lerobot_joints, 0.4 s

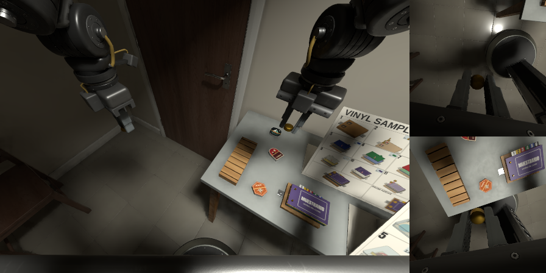R joints 138 33 -114 127 -69 34 -138, 410 -221 326, 0 0 -100, -64 -77 0, 21. L joints 138 31 -114 126 -68 34 144, 412 207 327, 0 0 -100, -64 -77 0, 21. Torso joints 775. Base. Head 0 50. Camera 128 0 617, 64 0 -77, 0 -100 0
{"right_j1.pos": 138.4, "right_j2.pos": 32.8, "right_j3.pos": -114.2, "right_j4.pos": 127.0, "right_j5.pos": -68.6, "right_j6.pos": 34.2, "right_j7.pos": -138.0, "right_grip.pos": 19, "left_j1.pos": 138.1, "left_j2.pos": 30.5, "left_j3.pos": -114.0, "left_j4.pos": 126.0, "left_j5.pos": -67.8, "left_j6.pos": 34.4, "left_j7.pos": 143.5, "left_grip.pos": 19, "t1.pos": 775.3, "forward.pos": 0.0, "left.pos": 0.0, "turn_left.pos": 0.0, "pan.pos": 0.1, "tilt.pos": 50.0}

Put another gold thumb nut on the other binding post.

{"right_j1.pos": 138.5, "right_j2.pos": 32.7, "right_j3.pos": -114.1, "right_j4.pos": 127.1, "right_j5.pos": -68.6, "right_j6.pos": 34.2, "right_j7.pos": -137.8, "right_grip.pos": 0, "left_j1.pos": 138.1, "left_j2.pos": 30.7, "left_j3.pos": -113.9, "left_j4.pos": 126.1, "left_j5.pos": -67.7, "left_j6.pos": 34.4, "left_j7.pos": 143.6, "left_grip.pos": 0, "t1.pos": 775.3, "forward.pos": -15.5, "left.pos": 1.8, "turn_left.pos": -13.2, "pan.pos": 0.1, "tilt.pos": 50.0}
